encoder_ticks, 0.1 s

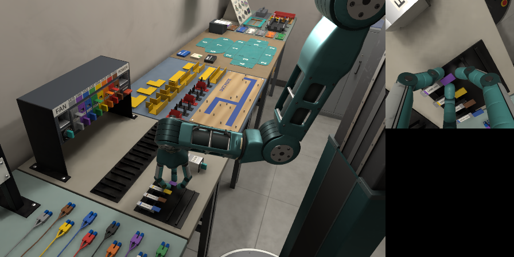R joints 4 3 95 -39 -98 -100, 380 -83 28, -6 3 -100, 2 100 3, 22, tips 0 -19 153, 16 9 153, -17 10 153. Torso joints 811. Base. Camera 395 551 684, -8 -81 -58, -100 4 7
2090,2084,3132,1607,932,915,22,0,-19,153,16,9,153,-17,10,153,811,0,0,2048

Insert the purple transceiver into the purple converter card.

2090,2084,3133,1607,932,915,16,0,-15,153,12,7,153,-14,9,153,811,0,0,2048
